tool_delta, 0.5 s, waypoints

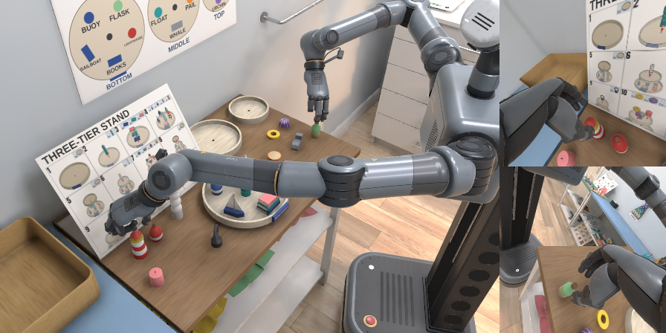R 222 872 1206, -1 100 0, 5 0 -100, 39, tips 16 19 124, 26 75 124, 6 75 125, -13 41 67. L -287 851 719, -6 98 20, 95 0 31, 42, tips 16 -17 124, 26 -76 124, 6 -76 125, -13 -40 66. Base. Camera 970, 0 68 74, 100 0 0

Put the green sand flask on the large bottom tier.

R500500555500500500501t500500500i500500500r500500500 L500500500t500500500i500500500m500500500r500500500 B500500500
